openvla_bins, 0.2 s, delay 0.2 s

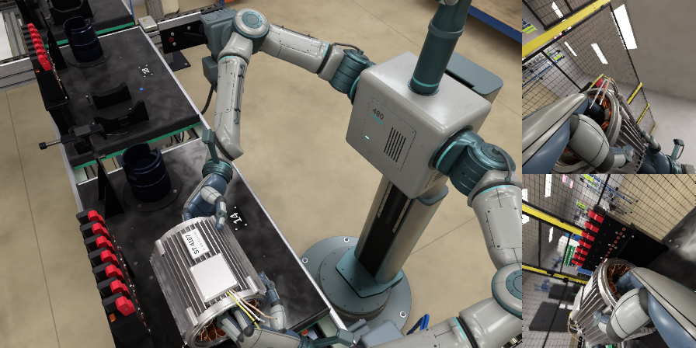R -90 110 725, 43 61 -66, -81 59 2, 35, tips 24 30 120, 14 84 122, 2 74 125, -13 71 120, -28 97 101. L -32 202 688, -42 -77 49, 81 -7 59, 50, tips 29 -12 122, 14 -77 123, 3 -77 122, -12 -85 120, -27 -86 105. Camera 844, 0 -64 -77

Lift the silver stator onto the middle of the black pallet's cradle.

126 131 130 128 128 128 122 128 125 128 127 132 128 128 132 128 128 132 128 128 129 127 126 132 132 128 128 128 251 126 142 127 128 116 125 128 120 128 128 122 127 128 124 126
